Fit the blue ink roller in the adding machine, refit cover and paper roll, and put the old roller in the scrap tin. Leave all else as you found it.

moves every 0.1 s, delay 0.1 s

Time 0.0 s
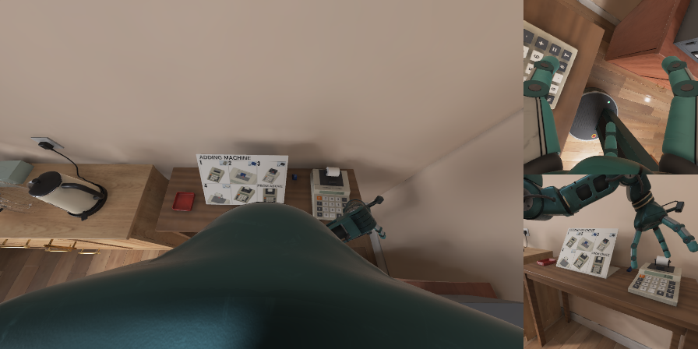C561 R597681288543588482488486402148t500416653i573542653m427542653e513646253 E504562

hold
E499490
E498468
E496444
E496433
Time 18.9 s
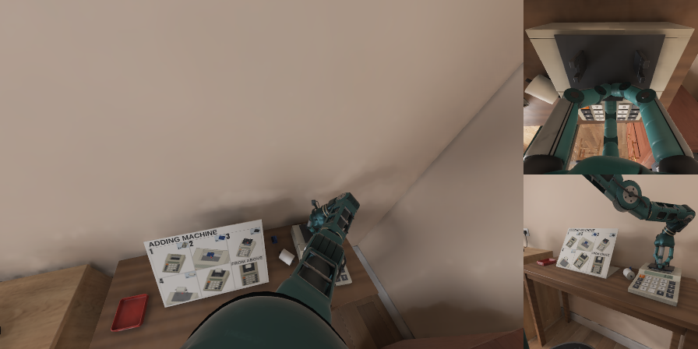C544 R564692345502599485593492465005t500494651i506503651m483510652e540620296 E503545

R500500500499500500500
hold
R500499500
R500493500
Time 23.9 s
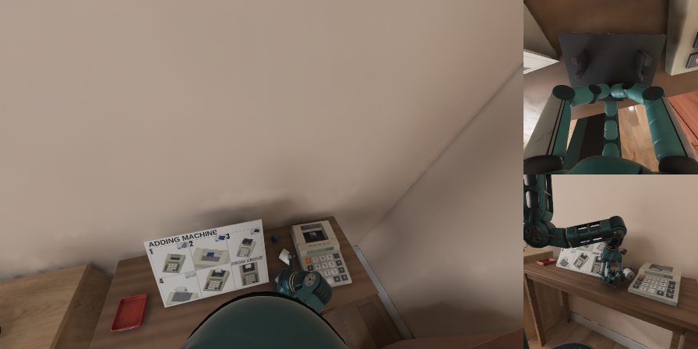C544 R525702292501600499580499441008t500491646i507504647m484510648e492652235 E503545

R509473514514502494500
R512478518515503492500
R514483521516503492500i482490486
R517487526515503493500
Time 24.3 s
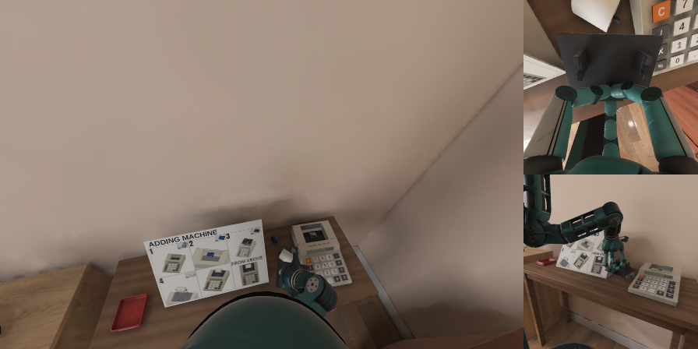C544 R530691299511598519578503438007t500492646i506504647m483510649e490651233 E503545

R521489531514504494500
R525492537509505497500m523487486
R527495542504505500500
R529497544501505502500i483490487
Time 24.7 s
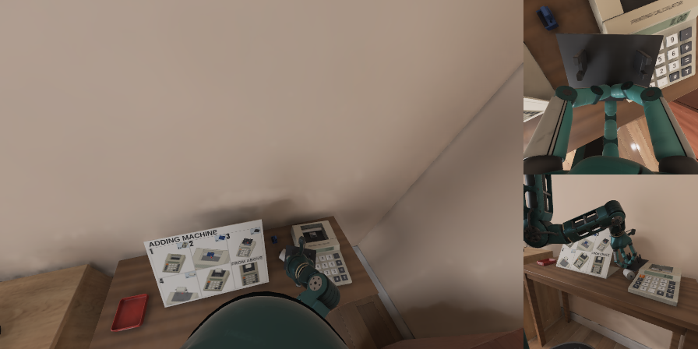C544 R539687311519592534575509434007t500492646i506504647m483510649e494652237 E503545

R528499543498506503500t500509495m522487487
R526500539493505505500
R523500535489504507500
R521500532487504509500i484491488m521488487
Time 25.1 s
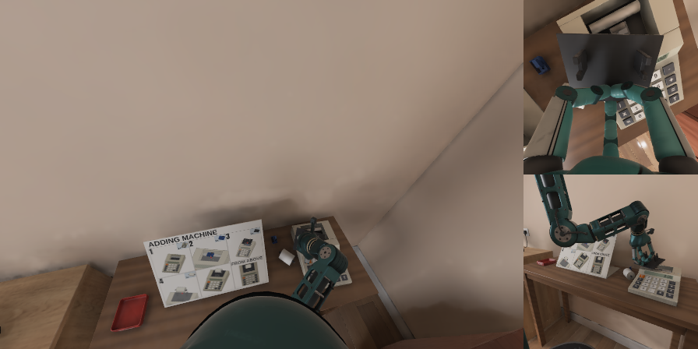C544 R550687329516595528569509428007t500492647i506504647m483510649e510651253 E503545

R520501531486503509500t500508495i485491489m521488488
R520502530487503508500i486492489m520489488
R519503529489503507500t500507496i486492490m519489489
R514505522493502505500
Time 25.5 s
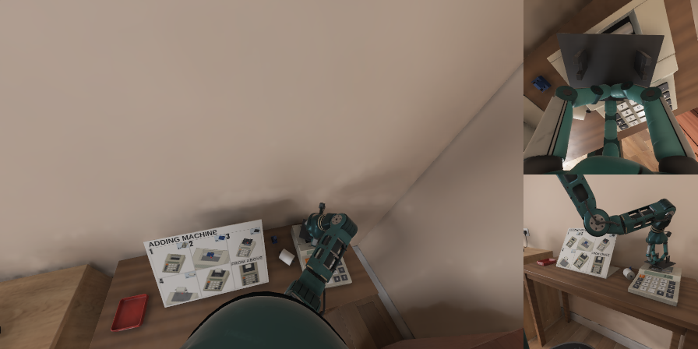C544 R559688343505600507565503424007t500492647i507504647m483510649e526641275 E503545

R509506514497501502500
R504505506i487492490
R501502502500500500500m518489490
R500500500t500506496i487493491
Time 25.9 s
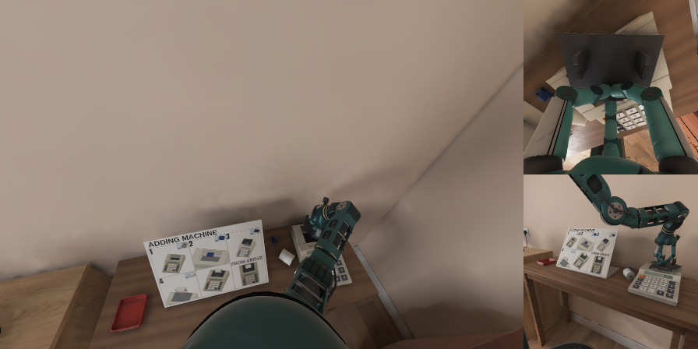C544 R563690349500600500563500422007t500492647i507504647m483510649e533633284 E503545

hold
R500499499m518490490
R499495498501500499500
R497489496502499499500t500507496i487492490m519489489
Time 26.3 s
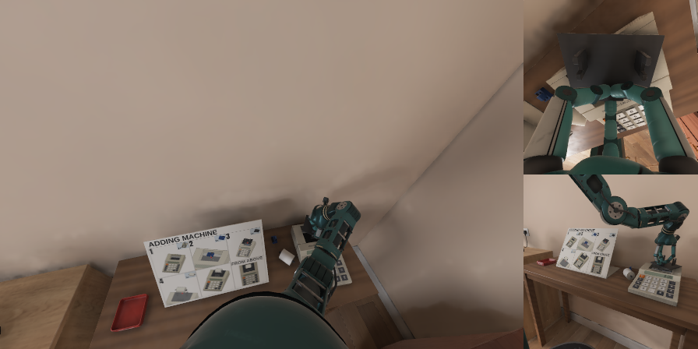C544 R564690349500600500563500422007t500492647i507504647m483510649e533633284 E503545

R492487488506498497500i486492490
R487488480511497494500
R483490474514497492500
R481491471514497491500
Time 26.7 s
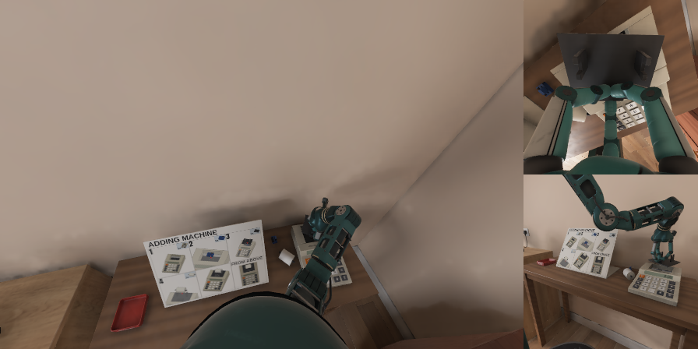C544 R560685345505599509565504424007t500492647i507504647m483510649e528640276 E503545

R479493468514496491500
R477495464513495492500
R475497460509494493500
R473500458505494495500
